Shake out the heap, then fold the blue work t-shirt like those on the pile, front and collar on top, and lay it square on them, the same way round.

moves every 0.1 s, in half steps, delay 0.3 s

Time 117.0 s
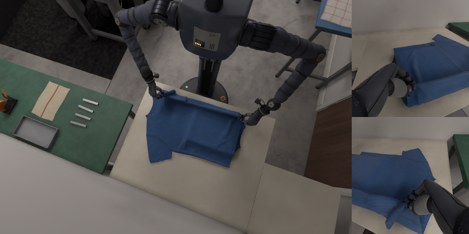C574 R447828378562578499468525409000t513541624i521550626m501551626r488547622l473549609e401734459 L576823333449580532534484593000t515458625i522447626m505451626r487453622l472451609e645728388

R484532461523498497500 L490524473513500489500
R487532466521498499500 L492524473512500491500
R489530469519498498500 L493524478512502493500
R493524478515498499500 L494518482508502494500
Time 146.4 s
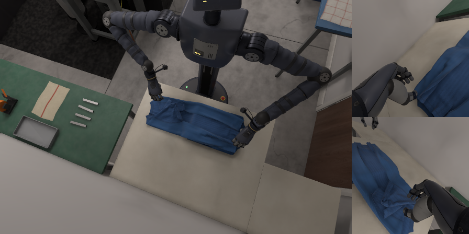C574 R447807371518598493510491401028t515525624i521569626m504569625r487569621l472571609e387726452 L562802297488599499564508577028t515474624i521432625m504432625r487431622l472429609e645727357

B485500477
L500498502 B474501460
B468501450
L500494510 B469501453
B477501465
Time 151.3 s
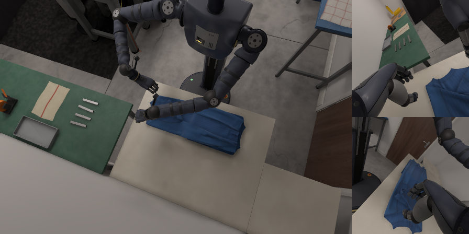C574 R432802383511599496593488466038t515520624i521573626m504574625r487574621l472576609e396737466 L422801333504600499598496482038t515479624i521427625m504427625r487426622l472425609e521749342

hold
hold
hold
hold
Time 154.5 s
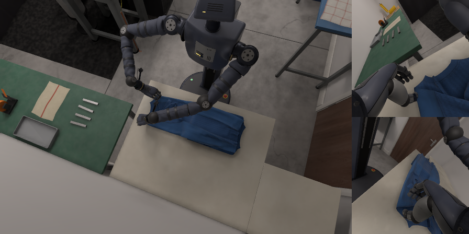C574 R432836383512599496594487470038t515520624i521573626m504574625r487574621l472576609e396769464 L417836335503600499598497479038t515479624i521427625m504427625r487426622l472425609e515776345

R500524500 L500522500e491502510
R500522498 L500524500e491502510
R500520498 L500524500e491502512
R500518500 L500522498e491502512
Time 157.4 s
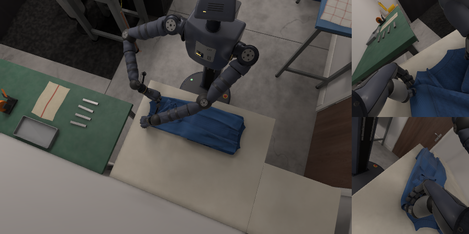C574 R433846381507600497595493469006t515535625i521555625m504555625r487557621l472554610e397774460 L419846334503600499598497479008t514468624i521444626m504446626r487450622l472447610e514777347

Rt501508499m500502500r500496500 Lt501492498i499504498m500503498
Rt501509497i500497499m500499500l500502499 Lt502479493i498510496m501506497
Rt503521491i499489496m500495498r500498500 Lt504467486i498515493m501509495
Rt505532484i499483493m500491496 Lt505466484i498518491m501510494
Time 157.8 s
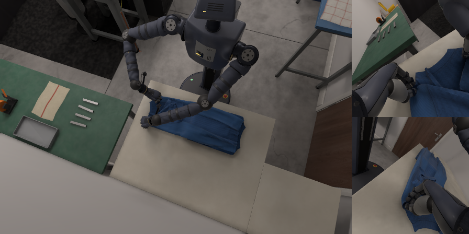C574 R434846381507600497595493469002t514538625i521556626m504555625r487552621l472550610e397774460 L420846334503600499598497479003t515468624i522450625m504451626r487453621l472451610e516778346

Rt505534482i499482492m501490496 Lt505466484i499519491m501511494
Rm501491496
Lm498511494
Rt503533482r500499500l500499500 Lt504466484i498520491m497511494
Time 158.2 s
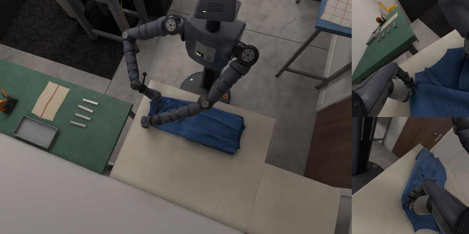C574 R434846381507600497595493469000t515543624i522554625m504554625r487550621l472551609e397774460 L420846334503600499598497479000t515465624i521450625m506451626r487453621l472451610e516778345

Rm500491496
Lm498512494
Lt505465483i498521490
hold
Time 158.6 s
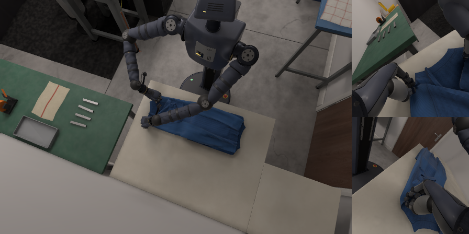C574 R434846381507600497595493469000t517543624i526553625m504553625r487549621l472551609e397774459 L420846334503600499598497479000t515465624i521450626m506451626r487453621l472451610e516778345

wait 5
R497506503
R497502503t501522489i494491496m500497498r500505501l499505501
R495500503t499498498i495505499m500510500r499517501l498513502
R496498501500500500500t499478501i496519501m500514500r499522501l499520501
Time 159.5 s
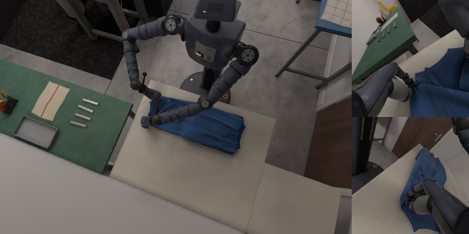C574 R434846381507600497595493469000t517544624i526553625m504553625r487549621l472551609e397774460 L420846334503600499598497479000t515465624i521450625m508452626r487453621l472451610e516778345

R496496499t500474501i499520500m500519501r501515500l501519500
R496496499500500498500t500479501i499516501m500514501r501509499
R496496499t500492500i500506500r501506499l501506499
R496496501499500498500i500501500m500502500
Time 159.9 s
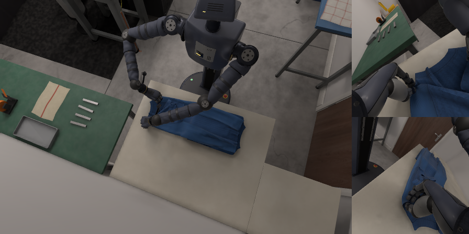C574 R434846381507600497595493469017t515532624i521565625m504564624r487567622l471567610e397774460 L420846334503600499598497479000t515465624i521450625m508452626r487453621l472451610e516778345

R496496501i500499500r500502500
R496498501
R494498501500500498500
R491498502
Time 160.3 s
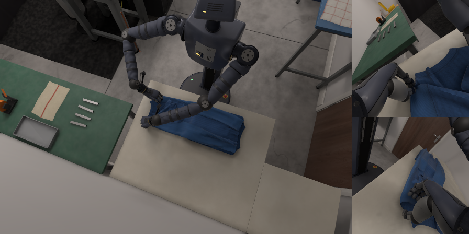C574 R433845382508600497595491469041t515519624i521575625m504575625r488575621l472576609e397774461 L420846334503600499598497479000t515465624i521450625m508452626r487453621l472451610e516778345

R491500502499500498500
R493500503
R496500501
hold
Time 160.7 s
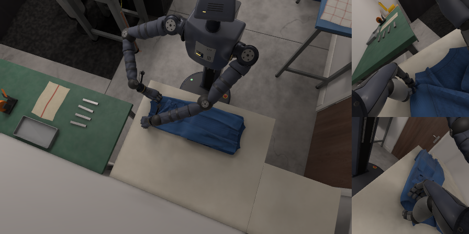C574 R432844382509600497595490469041t515519624i521574625m504575625r488575621l472577609e397773461 L420846334503600499598497479000t515465624i521450625m508452626r487453621l472451610e516778345

hold
R500506500
R498510500
R498512500
R498512500
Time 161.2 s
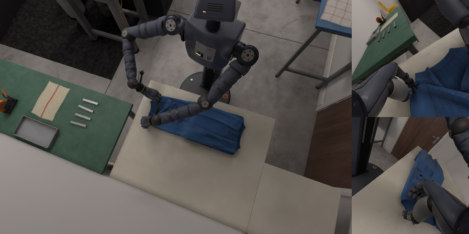C574 R431844382510599496595489469041t515519624i521574625m504575625r488575621l472577609e397773462 L420846334503600499598497479000t515465624i521450625m508452626r487453621l472451610e516778345

R500510500
R500512500
hold
R500512500
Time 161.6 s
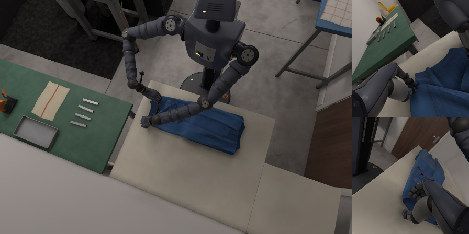C574 R431846382510599496595490469040t515519624i521574625m504575625r488575621l472577609e397774462 L420846334503600499598497479000t515465624i521450625m508452626r487453621l472451610e516778345

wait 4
Rt499500501
Rt499504500i500495500m500495500r500495500l500495500
R505512497499500496500
R509512496499500494500t500505500i500495500m500495500r500495500l500495500
R511514496499498494500i500494500m500495500r500495500l500495500
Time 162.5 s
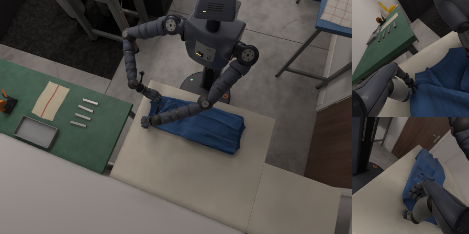C574 R431846382509600496595490469040t515519624i521574625m504575625r488575621l472577609e397774461 L420846334503600499598497479000t515465624i521450625m508452626r487453621l472451610e516778345

R511514496497498493500i500495500m500495500r500495500l500495500
R511514496497500493500i500494500m500495500r500495500l500495500
R511514498500500492500t499507500i500494500m500495500r500495500l500495500
R511516498498500491500i500494500m500495500r500495500l500495500
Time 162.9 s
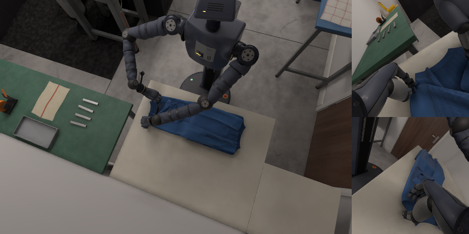C574 R431846382510599496595489469034t516519625i521568626m504569625r488568621l472570609e397774461 L420846334503600499598497479000t515465624i521450625m508452626r487453621l472451610e516778345

R509516498t500502500i500494500m500495500r500495500l500494500
R508516500497498493500i500494500m500495500r500495500l500494500
R509516498498498491500i500494500m500495500r500495500l500494500
R508518500500500492500i500493500m500494500r500495500l500494500
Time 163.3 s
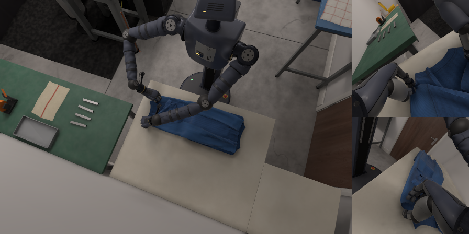C574 R433846381513599495594486469026t515520625i521560626m504562625r488561622l472563609e397775461 L420846334503600499598497479000t515465624i521450625m508452626r487453621l472451610e516778345

R508518500500500492500i500493499m500494500r500495500l500494500
R506518499498500491500i500494498m500494499r500495500l500494500
Rm500494500r500495500l500495500
Rt499509499i500501500m500499500r500495500
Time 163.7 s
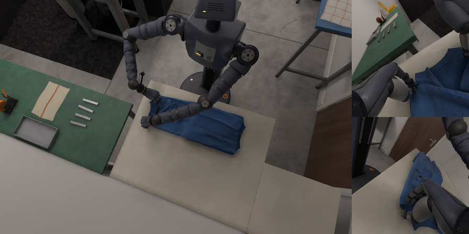C574 R434845381515599494594484469023t516517625i521553626m504556626r488555622l472556609e398775461 L420846334503600499598497479000t515465624i521450625m508452626r487453621l472451610e516778345

R506520501499498494500t500523496i499495498m501497498
Rt502536490i498487494m501494496
Rt504540486i498483492m501492496
Ri498486493m500493497
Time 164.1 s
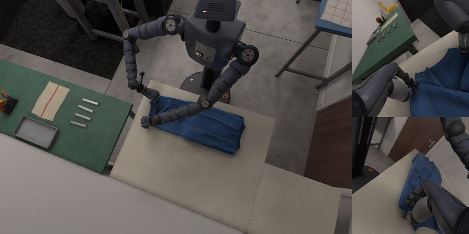C574 R434845381516598493594483469017t516516625i521548624m504549626r488549622l472549610e398776461 L420846334503600499598497479000t515465624i521450625m508452626r487453621l472451610e516778345

R500508500m500494498
Rt505524490m500493498
Rt506525489
hold
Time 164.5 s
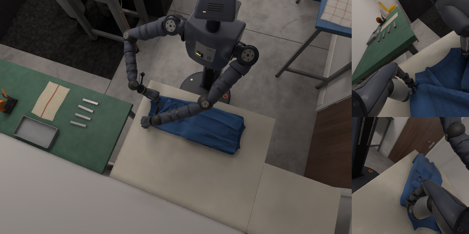C574 R434847381518598493593480470000t513540621i521544623m505544623r488547622l472549610e398777461 L420846334503600499598497479000t515465624i521450625m508452626r487453621l472451610e516778345

hold
hold
hold
hold
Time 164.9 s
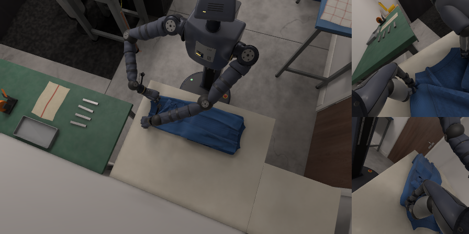C574 R434846381519598493593480470000t514539622i521545624m507543624r488547622l472549610e398777461 L420846334503600499598497479000t515465624i521450625m508452626r487453621l472451610e516778345

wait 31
R500506502
R500502502502500500500
R501498502503500503500
R501492502503500505500
R500486502501500504500
R498484500501500504500m498493495
R498488500
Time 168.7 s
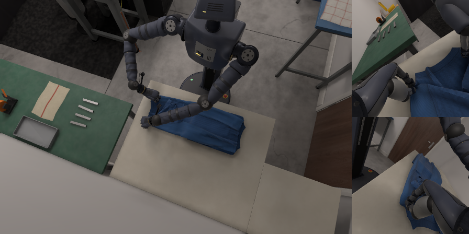C574 R435846381518598494593481470000t514540622i521545624m507544624r488547622l472549610e398776461 L420846334503600499598497479000t515465624i521450625m508452626r487453621l472451610e516778345

R498492500501500502500
hold
hold
Ri498487492m499497496r500504500l500504500
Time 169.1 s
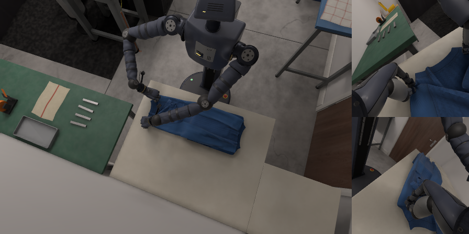C574 R434843381515599494594484470000t514540621i521545624m506544624r488547622l472549610e397774462 L420846334503600499598497479000t515465624i521450625m508452626r487453621l472451610e516778345

Rt504521490i499489494m499498497
Rt503512494i499493496m499500498
R502500499t503507496i501495498m499501500r500503500l499503500
Rt502494500i502509501m499513502r499512501l498510501
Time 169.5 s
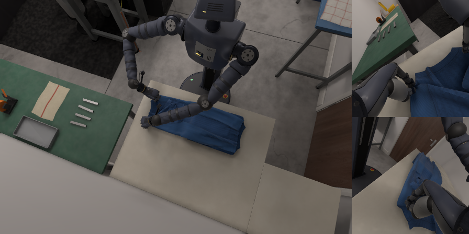C574 R434842381514599495594485470000t514541621i521546624m505545624r488548622l472550609e397774462 L420846334503600499598497479000t515465624i521450625m508452626r487453621l472451610e516778345

R502502499501500502500t500479503i503524503m499523503r500516501l499517501
R505502497t500474504i502529503m500524502r500518500l501517500
R505502497t500481502i500519500m500516500r501511499l501513499
R504502499501500502500t500492500i498507498r500509499l501508499
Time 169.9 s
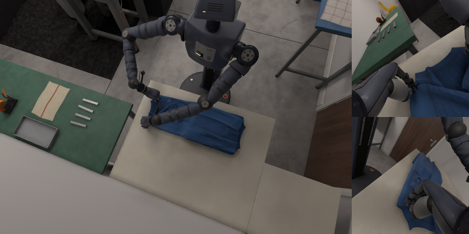C574 R435842381514599495594485470000t514542620i522550625m503551624r487555622l471556610e397774462 L420846334503600499598497479000t515465624i521450625m508452626r487453621l472451610e516778345

R504502499t500498500l500505499
R503502497500500502500t500500501i499500500m501501500
R503502497500500502500m501500500
R505502497501500502500i500499500
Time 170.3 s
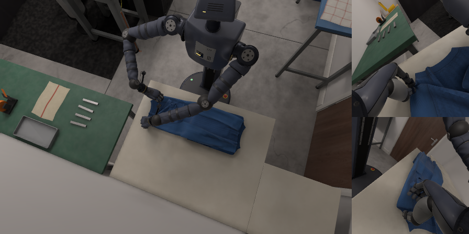C574 R436843381512599496594487470043t514517623i522576626m503575626r488573622l472575610e397774461 L420846334503600499598497479000t515465624i521450625m508452626r487453621l472451610e516778345

R504502499t501501500i499499499
R504502499501500502500t501501500
R504504499
R505502497501500502500
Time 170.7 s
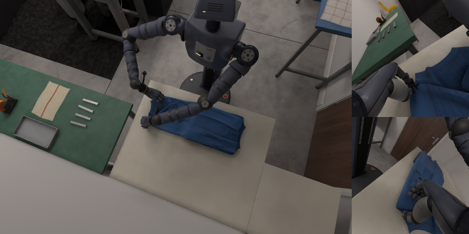C574 R436843381510599496595489470044t514517624i522576626m504576626r488576621l472578609e397774461 L420846334503600499598497479000t515465624i521450625m508452626r487453621l472451610e516778345

hold
hold
hold
R498506500
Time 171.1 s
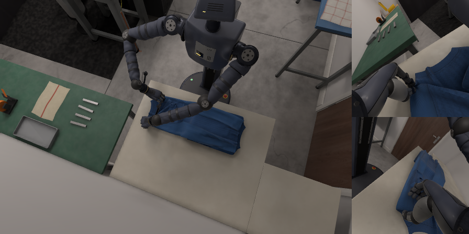C574 R438843381509600497595491469043t515518624i521576625m504576626r488576621l472578609e397775460 L420846334503600499598497479000t515465624i521450625m508452626r487453621l472451610e516778345

R500510500e499498498
R500512500
R498512500
R499512498
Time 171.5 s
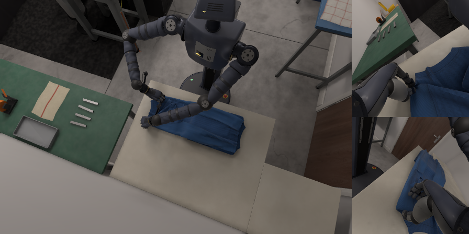C574 R438844381508600497595491469043t515518624i521576625m504576626r488576621l472578609e397775460 L420846334503600499598497479000t515465624i521450625m508452626r487453621l472451610e516778345

R500510498
R500508500
Rm500499499
hold
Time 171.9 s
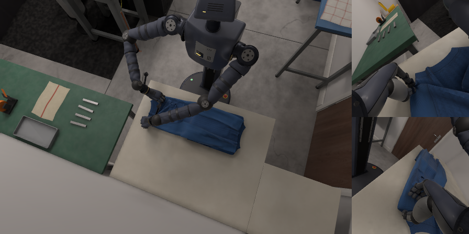C574 R437846380508600497595491469043t515518624i521576625m504576626r488576621l472578609e397775459 L420846334503600499598497479000t515465624i521450625m508452626r487453621l472451610e516778345

R500508500
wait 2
R500510500500500500500
R500510498501500502500
Rt499500501
Rm500500501
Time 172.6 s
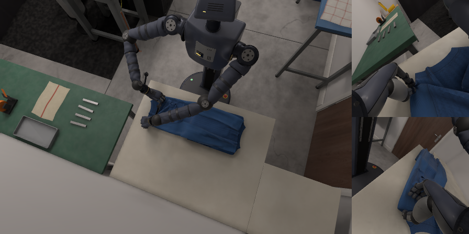C574 R437846381508600497595492469042t515518624i521576625m504575625r488576621l472578609e397775459 L420846334503600499598497479000t515465624i521450625m508452626r487453621l472451610e516778345

hold
R500510500i501500500
Rt499503500i501498500m500497500r500498500l500497500
Rt499506500i500496501m500494500r500495500l500494500
Rl500494500
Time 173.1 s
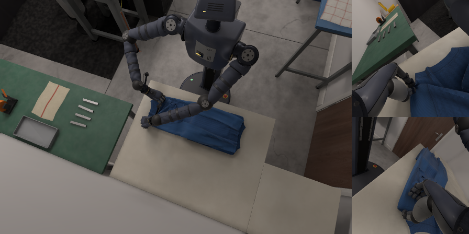C574 R437846380506600498595494469042t516518625i521575625m504575626r488576621l472578609e397775459 L420846334503600499598497479000t515465624i521450625m508452626r487453621l472451610e516778345

R502510500499500496500t500506500i500495500m500494500r500495500l500494500
Rt500506500i500493500m500494500r500495500l500495500
Rt501506500i500493500m500494500r500495500l500495500
Rt501506499i500493499m500494499r500495500l500495500
R502510500501500496500t501507499i500492499m500494499r500495500l500495500
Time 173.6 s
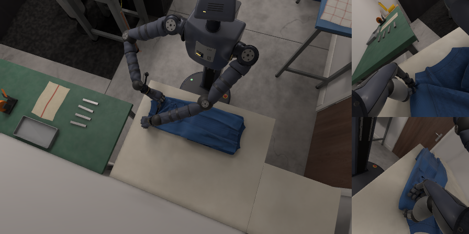C574 R438846380507600497595493469033t514523625i521571626m504570626r488571621l472571609e397775459 L420846334503600499598497479000t515465624i521450625m508452626r487453621l472451610e516778345

Rm500494500r500495500l500495500
R500510500i500494500m500495500r500495500l500495500
R500510500499500498500t500504500i500494500m500494500r500495500l500495500
Rt500504500i500493499m500494499r500495500l500495500
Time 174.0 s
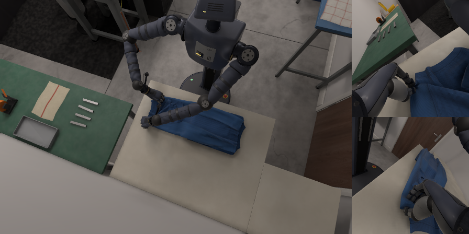C574 R438846380508600497595492469021t515528624i521564626m504563625r488564621l472564609e397775459 L420846334503600499598497479000t515465624i521450625m508452626r487453621l472451610e516778345

R498510501500500498500t500505500i500492499m500494499r500495500l500495500
Rt500506500i500492499m500494499r500495500l500495500
Rt500507500m500494500r500495500l500495500
R500510500500500498500t500502500i499498499m500494500r500495500l500495500
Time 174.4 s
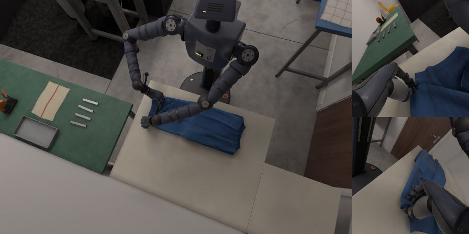C574 R439846380509599496595490469013t515531625i521559626m504558626r488558622l472558609e398776459 L420846334503600499598497479000t515465624i521450625m508452626r487453621l472451610e516778345

Rt500501499m500496499r500495500
R500512502500500498500t501517495i499490497m500495497r500495500
Rt503530489i499483494m501492495
R500510502500500498500t505540481i498477490m501489494
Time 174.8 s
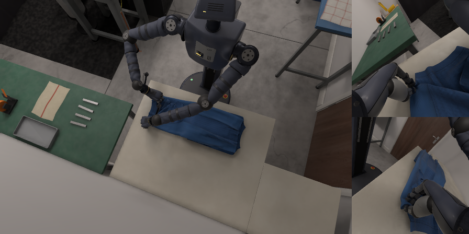C574 R439846380510599496594489469008t515532626i521555626m504554627r487551622l472551609e398776459 L420846334503600499598497479000t515465624i521450625m508452626r487453621l472451610e516778345

Ri498479490
R498510501500500498500t504535482
hold
Ri498479490
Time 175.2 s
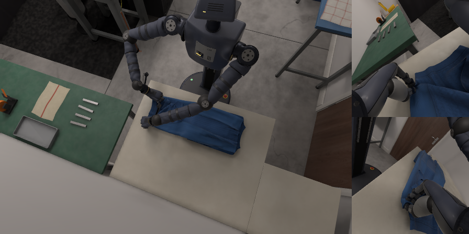C574 R439846380512599495594487469002t515537624i522553626m504554626r487548622l472549609e398776460 L420846334503600499598497479000t515465624i521450625m508452626r487453621l472451610e516778345

hold
hold
hold
R501504504 L500502498500500498500
R504496507 L500496498499502498500
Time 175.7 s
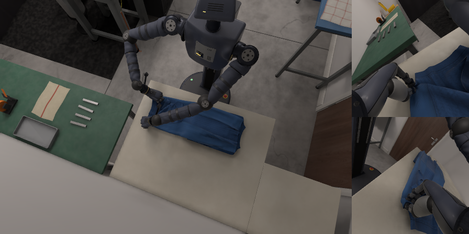C574 R439846380513599495594486469001t515537624i522553626m504554626r487548622l472549609e398776460 L420846334503600499598497479000t515465624i521450625m508452626r487453621l472451610e516778345

R508486510t504535482 L500484498499502498500
R511474513502502500500 L501472496499502496500
R513468513 L503466495499504496500
R515466514 L505466497499504496500
R514466511500502500500 L507464496499504498500
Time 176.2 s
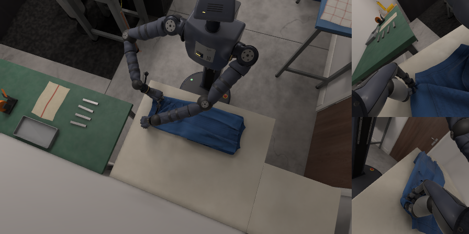C574 R440845381513599495594487469001t515537624i522553626m504554626r487548622l472549609e397775461 L420845333504600498598496478000t515465624i521450625m508452626r487453621l472451610e516777345

R517466508 L507466496499504498500
R519466507500502498500 L510466494
R521466505 L514466493501502496500
R522468503 L516468493501502496500e511478480
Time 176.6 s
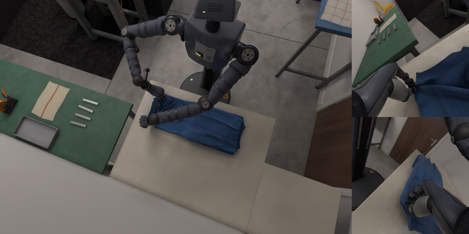C574 R443837384512599495594487468001t515537624i522553626m504554626r487548622l472549609e396771464 L421837332507600497597492476000t515465624i521450625m508452626r487453621l472451610e517773342

R520472503 L514470493500502498500e513474478
R514478501 L512478493499502498500e512476482
R510484500500502500500 L509484496e507482487
R506492499 L504492499
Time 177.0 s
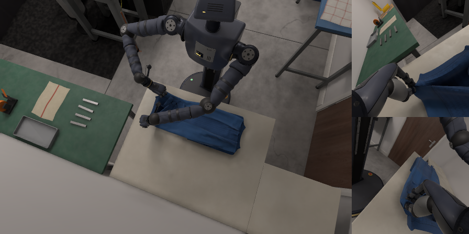C574 R447830385513599495593486467001t515537624i522553626m504554626r487548622l472549609e396769466 L424830331509600497596490474000t515465624i521450625m508452626r487453621l472451610e519769338

hold
hold
hold
hold
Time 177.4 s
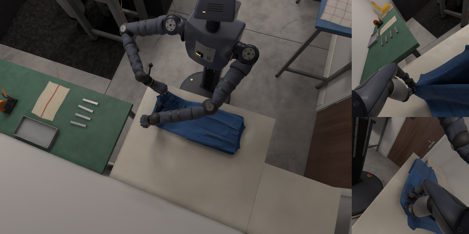C574 R449826385513599495593487466001t515537624i522553626m504554626r487548622l472549609e396768466 L426826330510599496596489473000t515465624i521450625m508452626r487453621l472451610e521765335

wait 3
R506490499 L507490497
R513478497501500502500 L514478495501502502500
R521464490501500504500 L523462491
R529456488501500504500 L531454489
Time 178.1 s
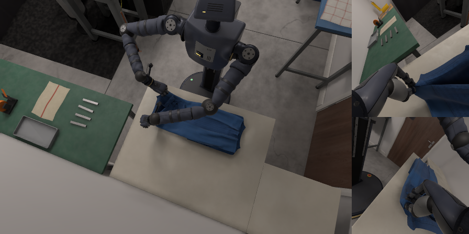C574 R449826385513599495593486466001t515537624i522553626m504554626r487548622l472549609e396768466 L426826330510599496596489473000t515465624i521450625m508452626r487453621l472451610e521765335

R534452487501500504500e494492472 L536448486500502502500
R536450488501500504500e494490466 L541446485501504502500
R540450487503500503500 L542448485
R542454485503500503500 L543452483502502500500e543474473
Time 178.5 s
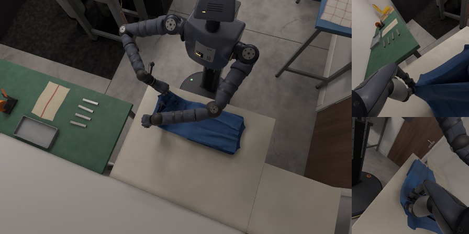C574 R454819383510599496593489466001t515537624i522553626m504554626r487548622l472549609e395767463 L430819328509600496596490472000t515465624i521450625m508452626r487453621l472451610e527763330

R543458483501500504500 L545454482501502502500
R545460484501500504500 L547456482501502504500
R549460483503500505500 L549458483503502505500
R550460481503500507500 L552458481503500505500
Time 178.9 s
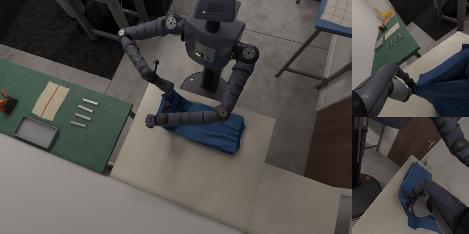C574 R462809380508600498594492466001t515537624i522553626m504554626r487548622l472549609e394766454 L439808325507600497595492470000t515465624i521450625m508452626r487453621l472451610e537758323

R552462481501500506500 L554458480503500505500
R554464482501500506500 L556458478503500505500
R556466482503500507500 L558460479503500505500
R556468480503500505500 L560466479503500505500e562488490
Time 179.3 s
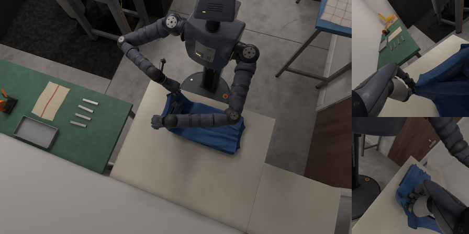C574 R472800377503600499594497466001t515537624i522553626m504554626r487548622l472549609e395766440 L450798321503600498595496470000t515465624i521450625m508452626r487453621l472451610e549755318

R558474479503500505500 L560472479503500505500e565488493
R558480481503500507500 L561478477503500505500
R558488481501500506500 L561486477503500505500
R558494479501500504500 L561494477503502507500
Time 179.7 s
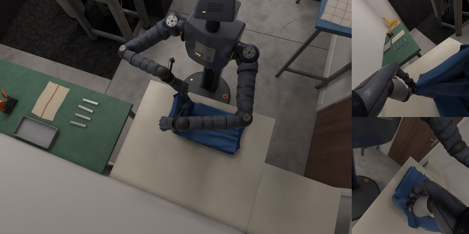C574 R484792372499600501594502466001t515537624i522553626m504554626r487548622l472549609e399763423 L463790317499600500595501470000t515465624i521450625m508452626r487453621l472451610e563753315

R558496479503500505500e545480432 L560498479503502507500
R558498479503500507500e548480435 L561498477503500505500
R560500479501500506500 L563500478503500505500
R560500479501500506500 L563500476503500507500
